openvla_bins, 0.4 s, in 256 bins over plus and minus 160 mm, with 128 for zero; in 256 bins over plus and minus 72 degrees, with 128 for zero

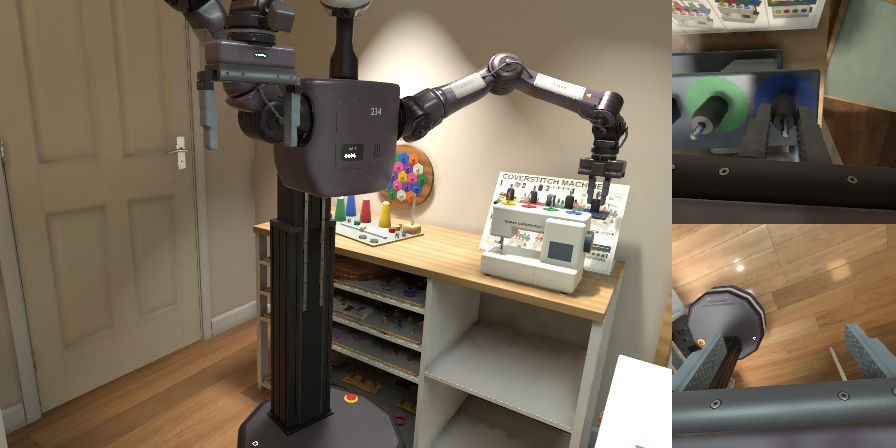R -113 -116 627, -3 97 25, -79 13 -60, 110. L 761 -69 1345, -3 97 25, 73 19 -66, 23. Base. Camera 1251, 3 -97 -25

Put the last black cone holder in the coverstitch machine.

128 128 128 128 128 128 255 128 128 128 128 128 128 108 128 128 128
